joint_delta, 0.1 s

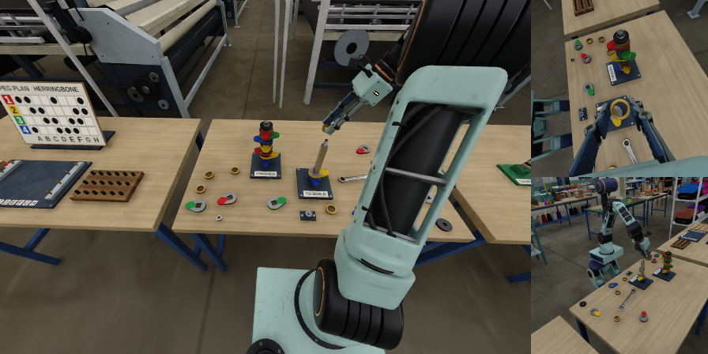R joints 10 28 -17 81 34 87 -122, 531 -57 1119, 0 49 -87, 100 -1 0, 40. Torso joints 357. Base. Camera -5 139 1487, 62 3 -78, 5 -100 0

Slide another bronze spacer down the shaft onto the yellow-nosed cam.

R491464504541495496499497 B500500500
